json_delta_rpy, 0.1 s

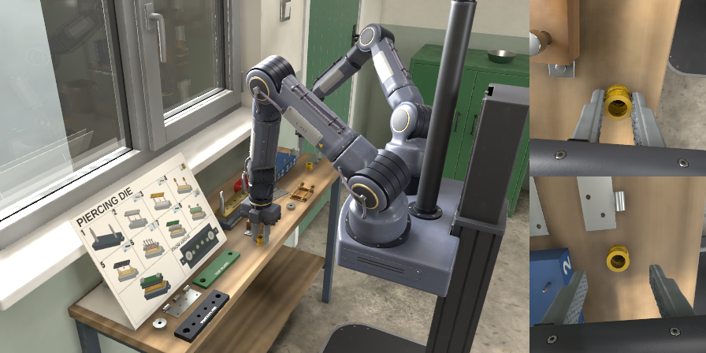R 468 -430 72, 0 0 -100, -100 1 0, 61. L 409 102 20, 0 0 -100, -100 1 0, 25. Base. Camera -135 1178 862, 39 -79 -46, -89 -45 1

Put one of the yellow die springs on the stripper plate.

{"left": {"position": {"x": -0.3, "y": 0.4, "z": 0.9}, "grip": 0.00}}
